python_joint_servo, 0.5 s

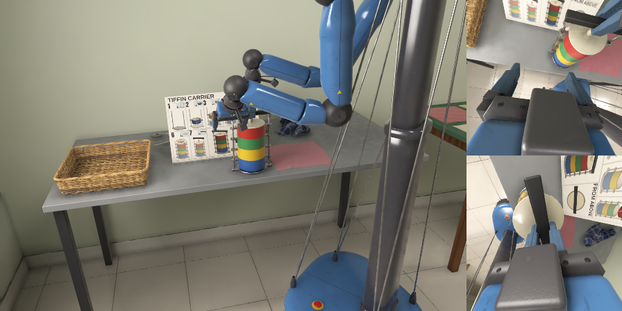R joints -47 22 89 -12 -110 -8, 445 105 245, 16 -12 -98, 76 -62 20, 23. L joints 37 -12 124 39 -98 -65, 406 288 258, 50 -40 -77, -63 -78 0, 94. Torso joints 843. Base. Camera -416 1242 715, 59 -69 -42, -77 -63 -4
right.servo_j([-0.814, 0.384, 1.556, -0.216, -1.913, -0.146])
right.gripper.move(0.023)
left.servo_j([0.650, -0.210, 2.166, 0.683, -1.717, -1.143])
left.gripper.move(0.094)
torso.move(0.843)
base.move(0.000, 0.000, 0.000)

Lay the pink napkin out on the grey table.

right.servo_j([-0.815, 0.383, 1.557, -0.216, -1.916, -0.145])
right.gripper.move(0.050)
left.servo_j([0.649, -0.212, 2.167, 0.682, -1.716, -1.142])
